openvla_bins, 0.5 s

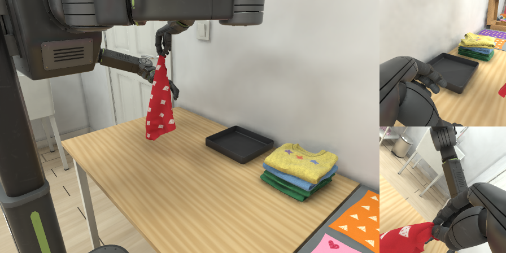R -93 -256 949, -12 85 51, -74 -42 52, 0, tips 14 38 102, 18 49 106, 4 49 106, -11 42 102, -23 44 92. L -99 -127 1180, 11 93 -34, -99 13 4, 53, tips 12 -6 105, 18 -72 105, 3 -73 105, -11 -73 102, -23 -74 92. Base. Camera 1311, -1 -91 -42

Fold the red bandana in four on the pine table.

127 128 128 128 126 127 0 128 128 128 128 128 128 128 128 128 128 128 128 128 128 128 128 129 127 128 128 128 170 128 128 128 128 128 128 128 128 128 128 128 128 128 127 128 128 128 128
